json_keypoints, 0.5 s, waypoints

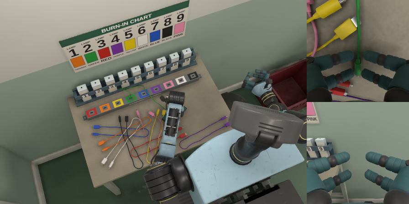R 420 -367 975, 100 0 -9, 0 -100 0, 23, tips 19 -20 109, 19 20 109, -19 19 109, -19 -19 109. L 404 24 801, -1 0 -100, 43 -90 0, 13, tips 19 15 107, 19 -14 107, -19 -14 107, -19 14 107. Base. Camera -39 297 2125, 39 -14 -91, -37 -93 -1
{"right": {"points": [300.7, -367.2, 985.9, 420.2, -345.5, 975.5, 420.3, -388.4, 975.4], "thumb": [18.6, -19.6, 109.4], "index": [18.6, 19.5, 109.0], "middle": [-18.6, 19.3, 109.3], "ring": [-18.6, -19.0, 109.3]}, "left": {"points": [405.3, 23.8, 920.7, 411.1, 9.0, 800.6, 396.9, 38.6, 800.8], "thumb": [18.6, 15.5, 107.4], "index": [18.6, -13.6, 107.0], "middle": [-18.6, -13.8, 107.0], "ring": [-18.6, 13.7, 106.9]}, "base": [0.0, 0.0, 0.000]}

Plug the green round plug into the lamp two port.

{"right": {"points": [299.9, -367.2, 986.1, 419.4, -345.5, 975.8, 419.5, -388.4, 975.8], "thumb": [18.6, -20.2, 109.3], "index": [18.6, 19.5, 109.1], "middle": [-18.6, 19.7, 109.2], "ring": [-18.6, -19.6, 109.3]}, "left": {"points": [405.7, 25.1, 905.8, 413.2, 8.0, 785.8, 396.8, 42.0, 785.8], "thumb": [18.6, 16.9, 110.0], "index": [18.6, -16.8, 109.3], "middle": [-18.6, -17.0, 109.3], "ring": [-18.6, 17.5, 110.1]}}
